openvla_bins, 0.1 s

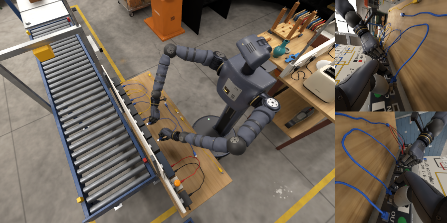R -128 81 1259, -56 68 48, 51 73 -45, 3, tips 15 34 125, 16 60 127, 7 45 64, -10 43 57, -21 41 52. L -45 192 1192, -58 59 56, 45 80 -38, 3, tips 16 -35 125, 15 -62 126, 6 -45 64, -10 -43 57, -22 -42 52. Base. Camera 1227, -2 -49 -87

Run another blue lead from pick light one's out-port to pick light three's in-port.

127 128 129 128 128 127 0 128 128 128 128 128 128 128 128 128 128 128 128 128 128 128 128 129 130 130 131 130 0 128 128 128 128 128 128 128 128 128 128 128 128 128 128 128 128 128 128
